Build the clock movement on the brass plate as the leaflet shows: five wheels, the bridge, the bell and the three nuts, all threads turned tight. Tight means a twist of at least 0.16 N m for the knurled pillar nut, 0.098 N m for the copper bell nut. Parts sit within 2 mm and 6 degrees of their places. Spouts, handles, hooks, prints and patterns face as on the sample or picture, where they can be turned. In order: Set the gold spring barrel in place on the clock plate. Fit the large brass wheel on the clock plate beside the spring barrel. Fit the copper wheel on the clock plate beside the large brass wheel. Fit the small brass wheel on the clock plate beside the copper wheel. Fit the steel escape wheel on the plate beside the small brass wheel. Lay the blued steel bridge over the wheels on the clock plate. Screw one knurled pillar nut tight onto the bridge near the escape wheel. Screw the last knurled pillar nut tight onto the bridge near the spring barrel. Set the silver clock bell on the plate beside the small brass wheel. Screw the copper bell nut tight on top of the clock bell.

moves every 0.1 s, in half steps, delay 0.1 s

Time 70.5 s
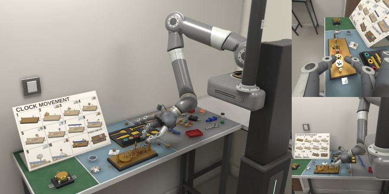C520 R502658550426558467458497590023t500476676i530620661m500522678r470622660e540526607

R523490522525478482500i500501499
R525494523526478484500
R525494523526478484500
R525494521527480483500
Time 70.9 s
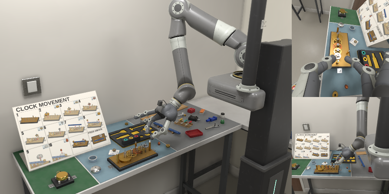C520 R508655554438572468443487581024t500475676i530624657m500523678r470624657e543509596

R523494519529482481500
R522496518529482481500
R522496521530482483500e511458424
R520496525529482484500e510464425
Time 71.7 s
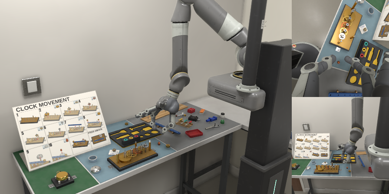C520 R518654565466593487418477552025t500475676i530624657m500523678r470625657e549491572

R508508547513470482500
R510508548512470481500
R510508548512470481500
R508508550513470482500
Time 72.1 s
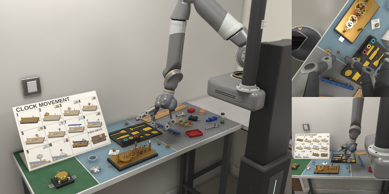C520 R520656575482598491406486529025t500475676i530624657m500523678r470625657e552491583

R510506548513470482500
R510506546512470481500
R511508547511470482500
R511510547509470486500
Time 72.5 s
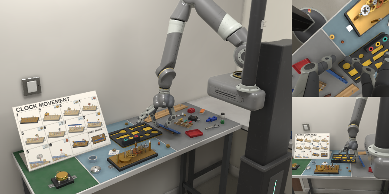C520 R522657586497600498400497506025t500475676i530624657m500523678r470625657e556495599

R511508550504466496500
R514508550499464501500
R515508551498464504500
R515510551498464504500
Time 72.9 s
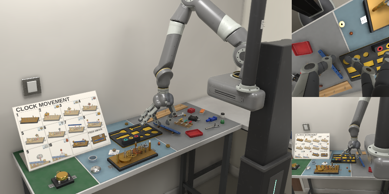C520 R525659597502600501402502480025t500475676i530624657m500523678r470625657e559498608

R512510549498464504500
R512508549497464506500
R514508553496464504500
R514508553497462503500
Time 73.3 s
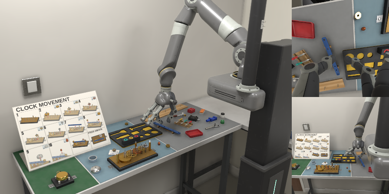C520 R528661608499600499412498453025t500475676i530624657m500523678r470625657e566501617

R513510546498464504500
R510510540497468506500
R508518526497480503500
R505524514
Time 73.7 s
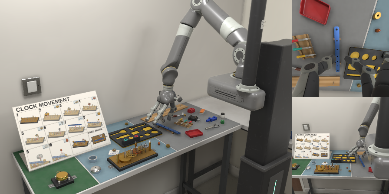C520 R530663618496600496427495431025t500475676i530624657m500523678r470625657e575505628

R500518503
hold
hold
hold
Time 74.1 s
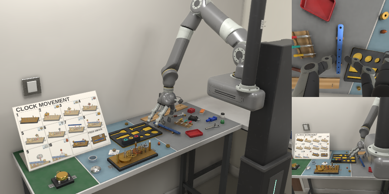C520 R531667619496600496430494429025t500475676i530624657m500523678r470625657e575508630

R501510501
R500522500
R501530499
R501532499
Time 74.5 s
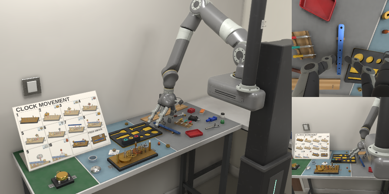C520 R531669620496600496429494429025t500475676i530624657m500523678r470625657e573510630

R500526500
R500520500
R501516501
R500514500
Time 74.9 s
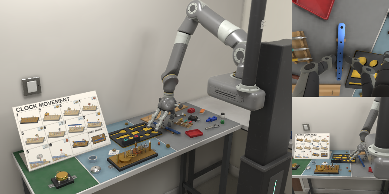C520 R531675620496600496429494429025t500475676i530624657m500523678r470625657e569514630

R500510500
R500506500
hold
hold
